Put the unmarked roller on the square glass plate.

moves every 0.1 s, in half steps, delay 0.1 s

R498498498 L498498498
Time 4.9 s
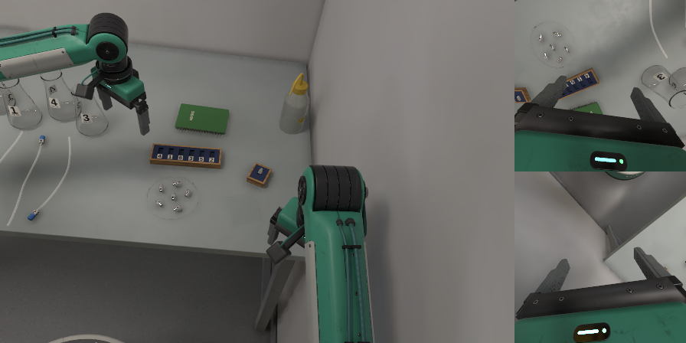C552 R534660326500600500419500559110e532630237 L439669413500600500419500559110e349631394

L506498499500504500500
L520496498502510498500
L538492498501518496500
L553488499501524494500
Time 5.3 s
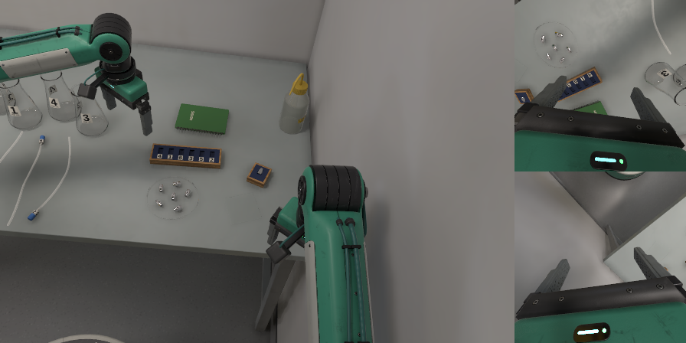C552 R534660326500600499419500559110e532630237 L443669413501600500424501564110e353631395

L567482498503530493500
L579480496503536493500
L585478496502538491500
L585474498502536491500
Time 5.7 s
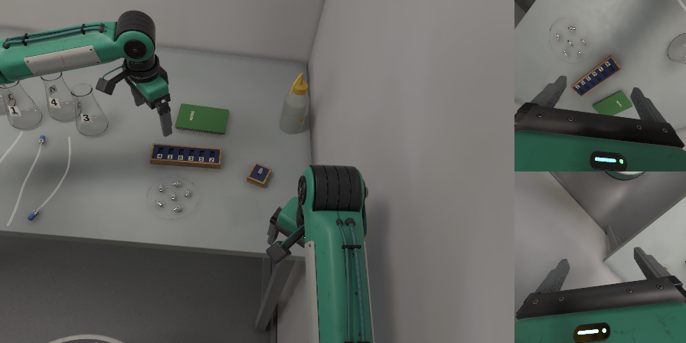C552 R534660326500600499419500559110e532630237 L460665413506600500442503581110e366628397

L585472496502536491500
L585470496502538491460
L587470496502538491460
L587470496502536491460
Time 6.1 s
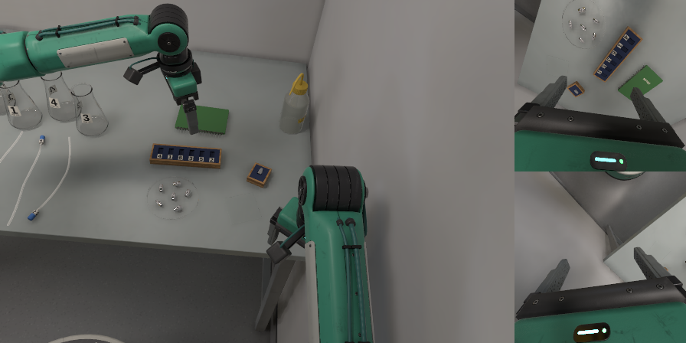C552 R534660326500600499419500559110e532630237 L479660413512599499467505594087e381622398

L587468496502536491460
L585468496502538491464
L583468497504538491500
L581468495504536491500
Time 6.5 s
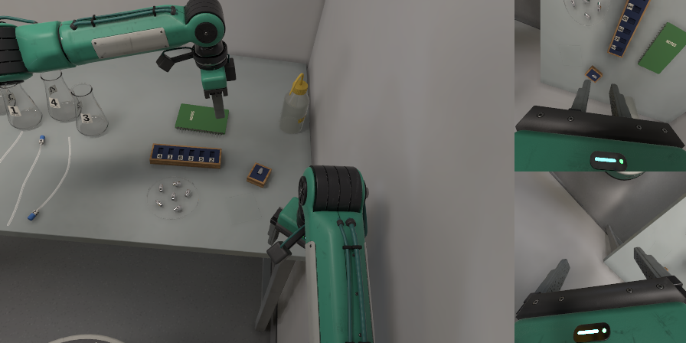C552 R535660326500600500419500559110e532630237 L497654412517599497494504600033e397614396

L579468496502536491500
L575470497502538491500
L569474496502536491500
L556478496502532491500
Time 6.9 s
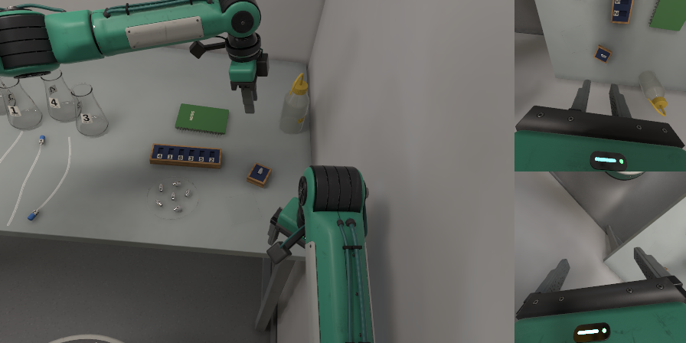C552 R535660326500600500419500559110e532630237 L514648412521598493521503598033e413604392

L544482497503526493500
L535486499503522493500
L522492497501516496500
L514494499501510496500
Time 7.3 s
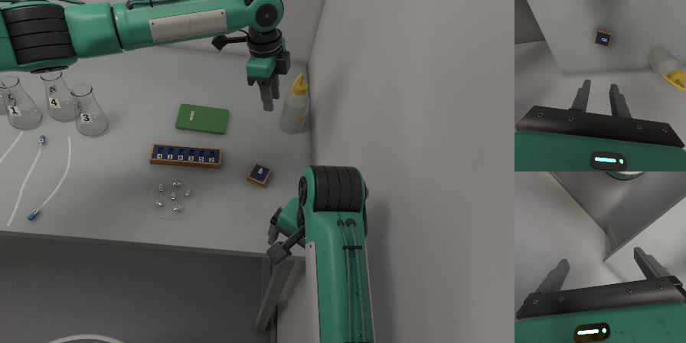C552 R534660326500600500419500559110e532630237 L523645411523597490537501593033e421598388

L505496497502506498500
hold
L496498499
hold
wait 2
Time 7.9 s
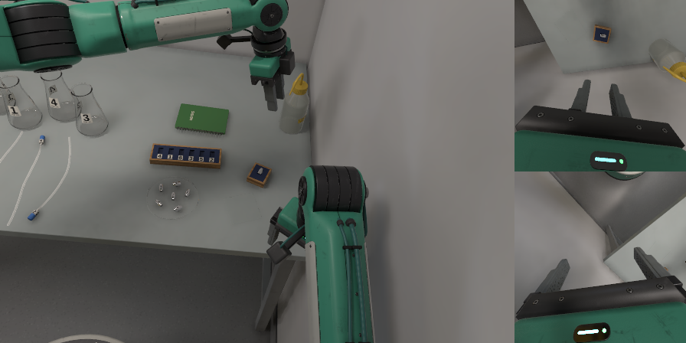C552 R534660326500600500419500559110e532630237 L524645411524597490540500592033e422597387

hold
L493496497
L491494498
hold
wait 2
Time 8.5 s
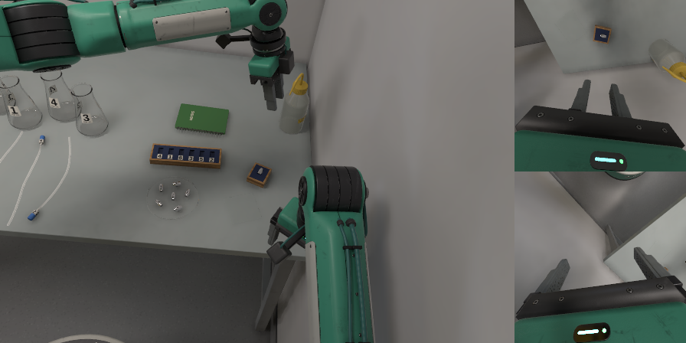C552 R534660326500600500419500559110e532630237 L524645411524597490540500592033e421597387

hold
R498502498 L496502499
R498512498e501514504 L496512499e507504496
R496524499e501528506 L496524499e508516498
R496534501e501540506 L496534501e507530496
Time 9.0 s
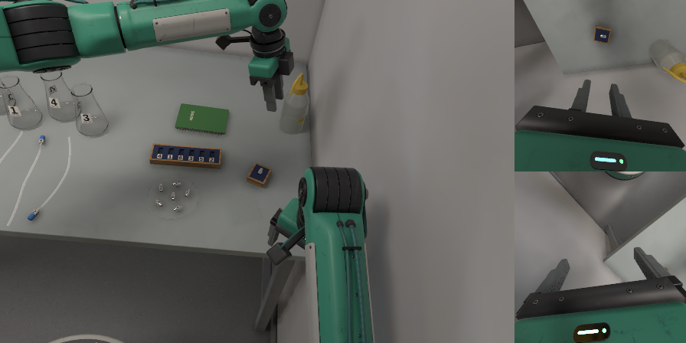C552 R534662326500600500419500559110e532633237 L524647411524597490540500592033e421600388

R498540500e499542506 L496540501e509536494
R498550500e498544502 L496550499e509540492
R498546498e498542502 L496544499e509538494
R498540498e501542504 L495540497e507536494
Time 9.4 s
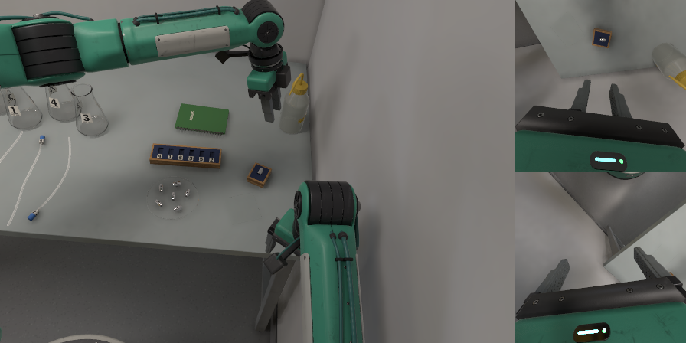C552 R534672326500600499419500559110e532642236 L524657411523597490540500592033e422609387

R498536498e501540504 L497536496e507534494
R498538498e501542504 L496540499e509536494
R498538500e501542506 L496538499e509536494
R498536500e501540506 L496534499e507534496
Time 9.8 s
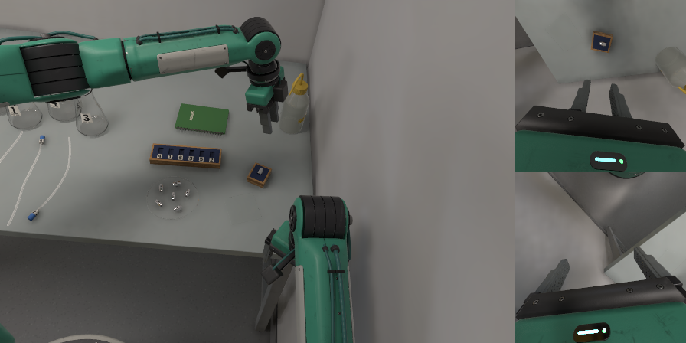C552 R535680326500600500419500559110e532650236 L524666411524597490540500592033e422617387

R496538501e501540504 L496536499e507534494
R496538499e501540504 L496538499e507534494
R498536498e501540504 L496536499e507534494
R498534498e501540504 L496534499e507534496
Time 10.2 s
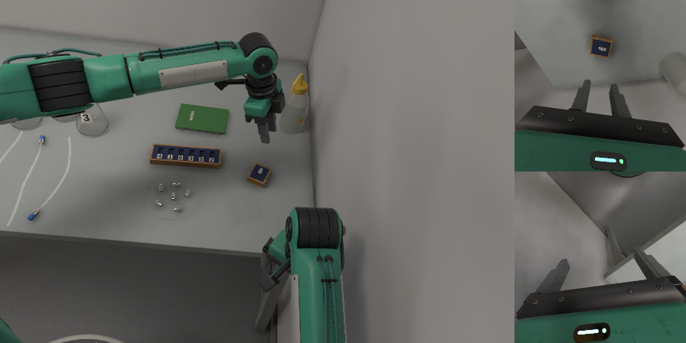C552 R534689326500600499419500559110e532658236 L524674411524597490540500592033e422626387

R498536498e501540504 L496538499e507534494
R498536500e501540504 L496538499e507534494
R498534500e501540506 L498534498e507532496
R496538501e501542504 L498536498e507536496
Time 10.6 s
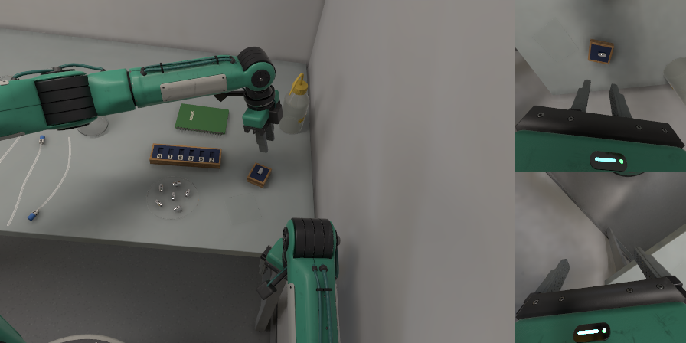C552 R535697326500600500419500559110e532667237 L524682411524597490540500592033e422634387

R496540499e501544504 L496540499e507538494
R498540498e501542504 L496540499e507538494
R498538498e501542504 L496536499e507536494
R498538498e501542504 L496536499e507536496
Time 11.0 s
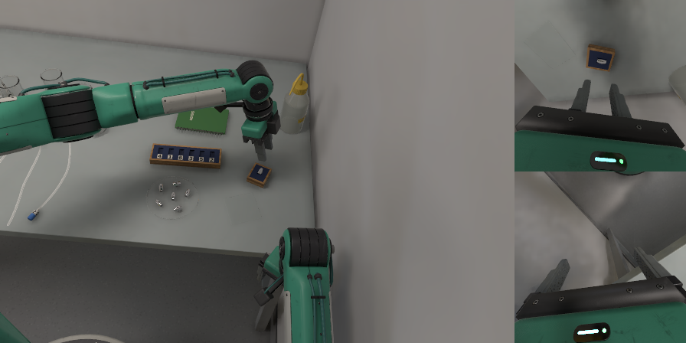C552 R534706326500600500419500559110e532675236 L524691411524597490540500592033e422643387

R498534500e501542506 L496534499e507536496
R498526500e504538507 L498526498e508532498
R498516500e503528505 L498516498e508520498
hold
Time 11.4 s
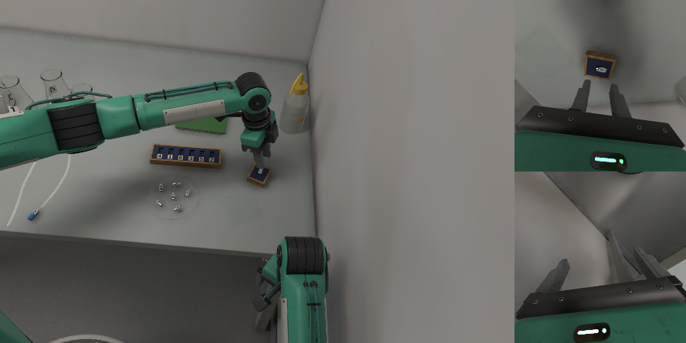C552 R535713326500600500419500559110e532683237 L524698411524597490540500592033e422650388

hold
R496498499
hold
hold
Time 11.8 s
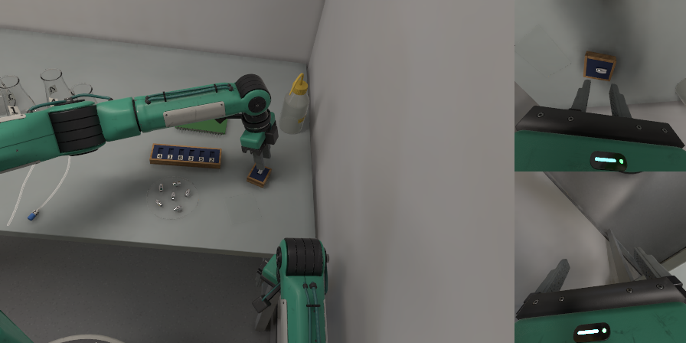C552 R534713326500600500419500559110e532683237 L524698411524597490540500592033e422650388

L496512499
L495524497498502500500
L495532497
L498530498
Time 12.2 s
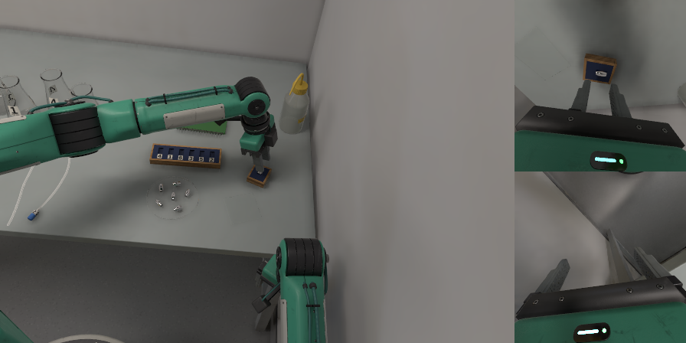C552 R534713326500600500419500559110e532683237 L523702411523597489540501591033e422651386

L496528499
L498520498
L498512498
L496506499
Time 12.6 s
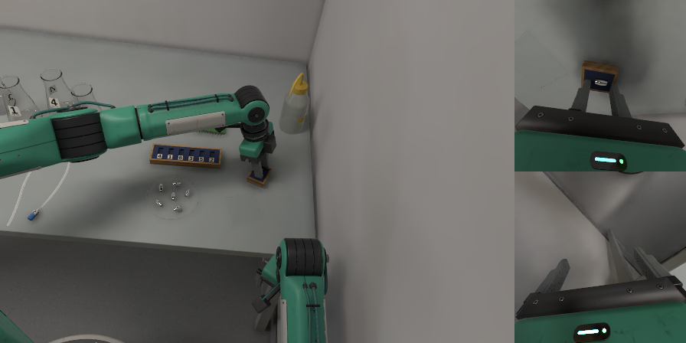C552 R534713326500600500419500559110e532683237 L524707411523597489540501592033e423653385

hold
hold
L496502499500500500467
hold
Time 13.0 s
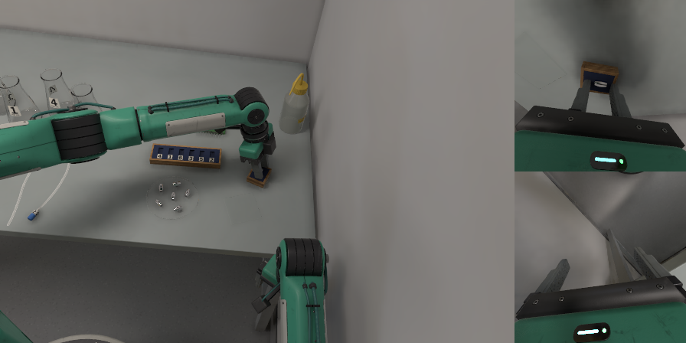C552 R534713326500600500419500559110e532683237 L524708411524597489540500591033e422653385

hold
L496502499
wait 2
L496492499
L496482499
L498470498
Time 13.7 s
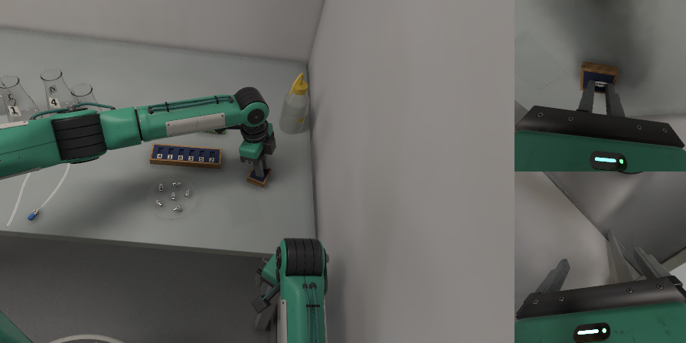C552 R534713326500600500419500559110e532683237 L524707411523597489540500591019e422653386

L496466499
L496470499
L496480499
L498488500
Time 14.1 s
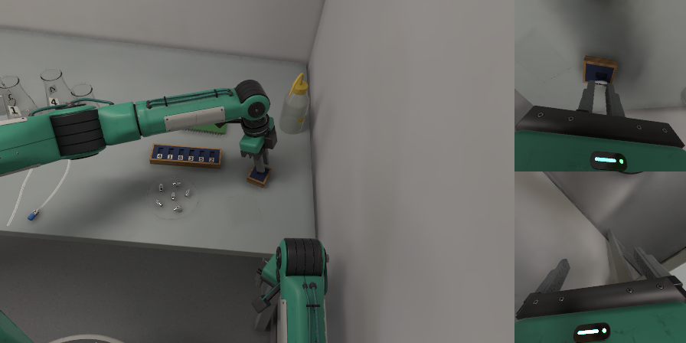C552 R534713326500600500419500559110e532683237 L523701411523597489540500591019e422651387

hold
L496498499
hold
hold
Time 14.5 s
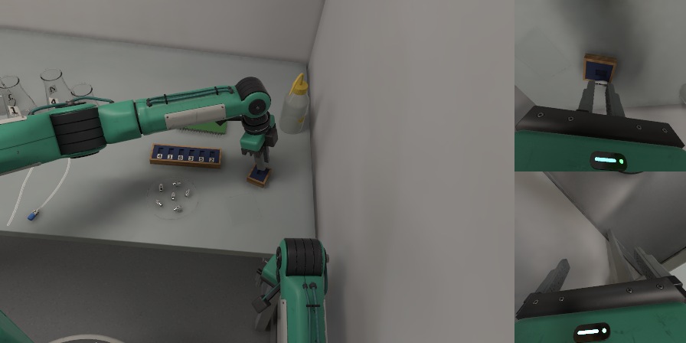C552 R534713326500600500419500559110e532683237 L524700411523597489540500591019e422651387

L491494486
L486490470
L478490454
L473490440
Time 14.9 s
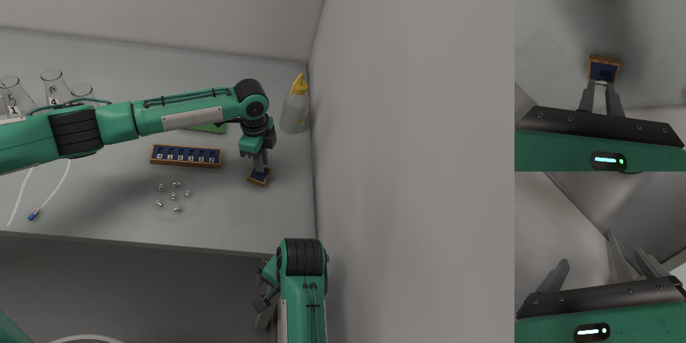C552 R534713326500600500419500559110e532683237 L522700407523597490540500592019e418655389

L468496427
L467502421
L470514427e471536500
L476524442
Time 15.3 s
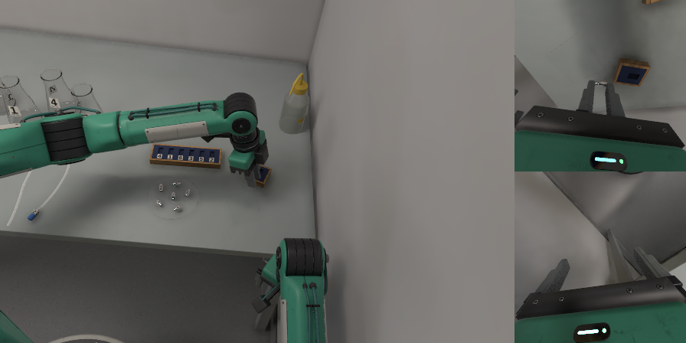C552 R534713326500600500419500559110e532683237 L516700392524597490540500592019e410664390

L482530461
L489532476
L493528487
L497520495
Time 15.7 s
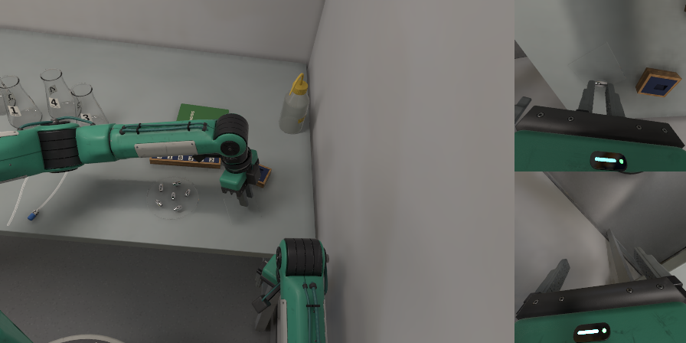C552 R534713326500600500419500559110e532683237 L513707384523597489541501591019e408669388

L496514501
L496510501
L496506501
L498502498
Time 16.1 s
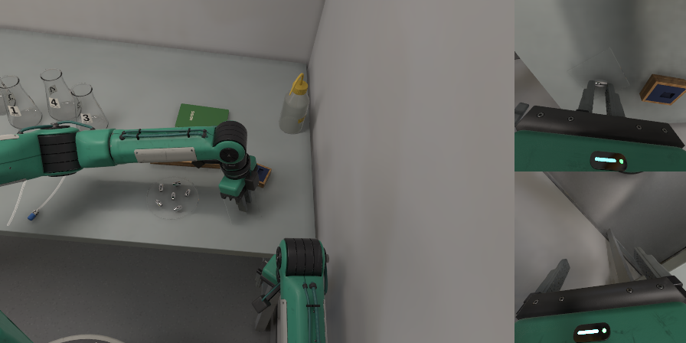C552 R534713326500600500419500559110e532683237 L513710384523597489540501591019e407670388

hold
hold
L498500500500500498520
hold
hold
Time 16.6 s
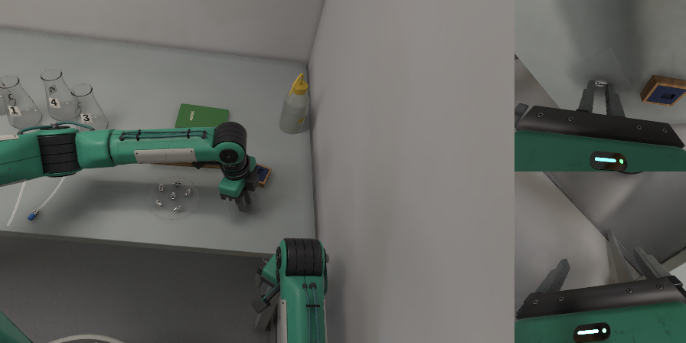C552 R534713326500600500419500559110e532683237 L513710384524596489540500591031e407670388

hold
L498490498
L498476498
L494456501
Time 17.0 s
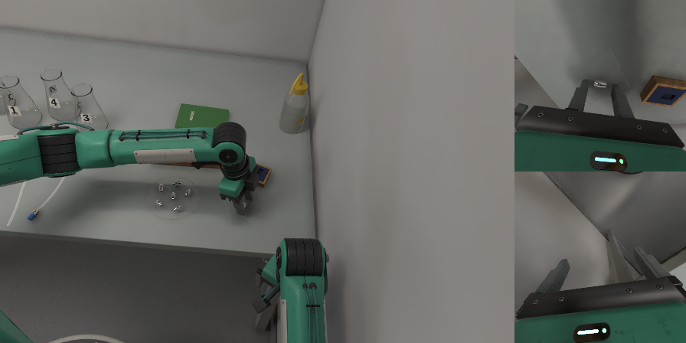C552 R534713326500600500419500559110e532683237 L513709384524596489541500591039e407670388

L489434504
L481420506500500500540
L477418507500500500540
L475430509500500500540
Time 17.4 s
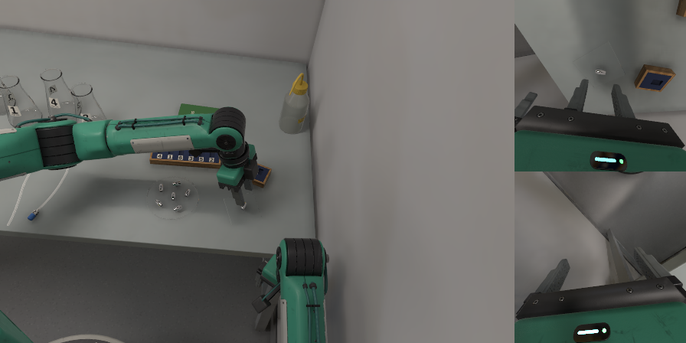C552 R534713326500600500419500559110e532683237 L510695385524596489540500591062e406665392

L477446509500500502537
L483466506
hold
hold
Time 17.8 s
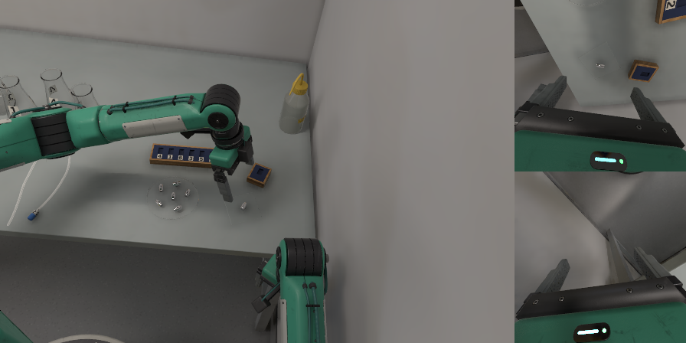C552 R534713326500600500419500559110e532683237 L507686387524597489540500592110e405662395

hold
L498498498
hold
hold
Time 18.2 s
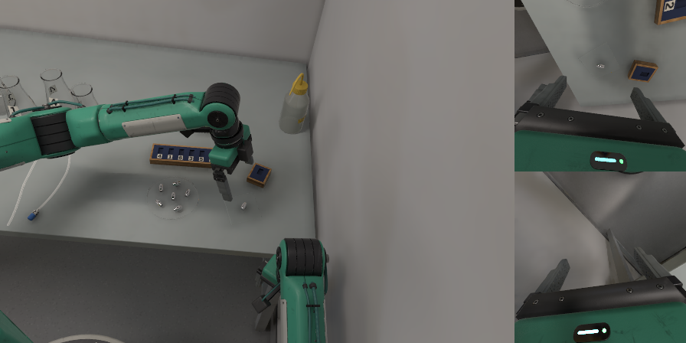C552 R534713326500600500419500559110e532683237 L507686387523597489540500591110e405662394

hold
hold
hold
hold
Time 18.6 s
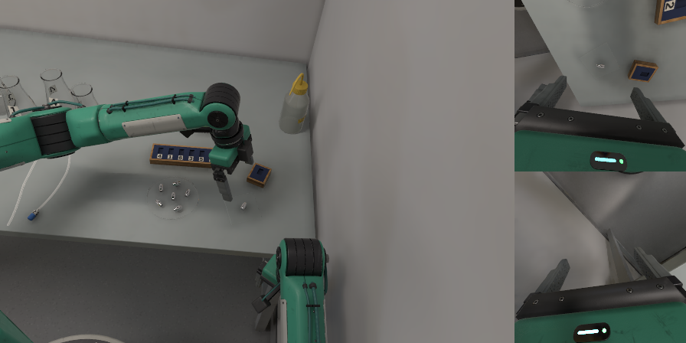C552 R534713326500600500419500559110e532683237 L507686387523597489540500591110e405662394

done
